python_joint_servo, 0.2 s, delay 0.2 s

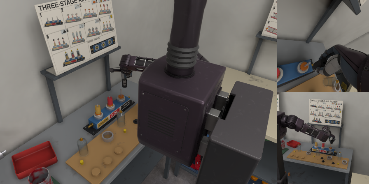R joints 31 54 -35 82 25 -75 72, 516 -440 182, -1 1 -100, 59 -81 -1, 20, tips 13 21 104, 20 53 106, 5 54 105, -8 35 47, -18 35 43. Torso joints 851. Base. Camera -91 410 852, 42 -70 -58, -85 -53 2
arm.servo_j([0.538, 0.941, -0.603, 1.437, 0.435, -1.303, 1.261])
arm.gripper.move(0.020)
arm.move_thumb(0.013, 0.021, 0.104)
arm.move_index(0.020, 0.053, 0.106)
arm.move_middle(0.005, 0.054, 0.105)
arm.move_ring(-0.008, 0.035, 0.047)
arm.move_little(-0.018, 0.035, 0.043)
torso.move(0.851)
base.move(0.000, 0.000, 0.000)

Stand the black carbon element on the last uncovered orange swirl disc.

arm.servo_j([0.578, 0.893, -0.626, 1.371, 0.421, -1.246, 1.191])
arm.gripper.move(0.005)
arm.move_thumb(0.015, 0.034, 0.101)
arm.move_index(0.019, 0.045, 0.104)
arm.move_middle(0.005, 0.049, 0.103)
arm.move_ring(-0.008, 0.035, 0.048)
